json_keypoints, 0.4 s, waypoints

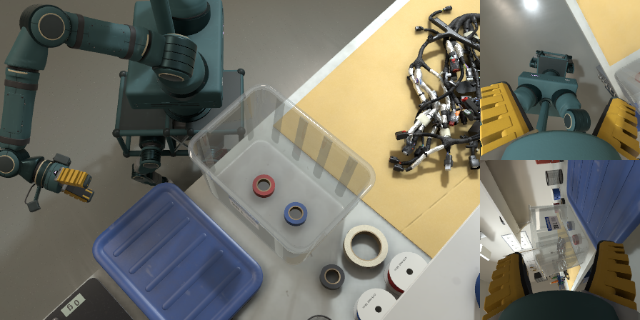R -129 -587 172, 93 -29 -22, -22 4 -98, 74. L 392 -36 416, 0 0 -100, 0 -100 0, 87. Camera 275 -1086 1364, -2 43 -90, 100 0 -3
{"right": {"points": [-241.0, -551.7, 197.9, -119.0, -588.6, 217.7, -139.6, -585.1, 125.7]}, "left": {"points": [391.6, -36.1, 535.8, 391.6, -89.6, 415.8, 391.5, 17.3, 415.8]}}

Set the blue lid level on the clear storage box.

{"right": {"points": [-284.3, -616.9, 27.9, -174.1, -649.3, 86.3, -165.2, -651.6, -6.8]}, "left": {"points": [391.5, -36.1, 535.7, 391.6, -89.6, 415.7, 391.5, 17.4, 415.7]}}
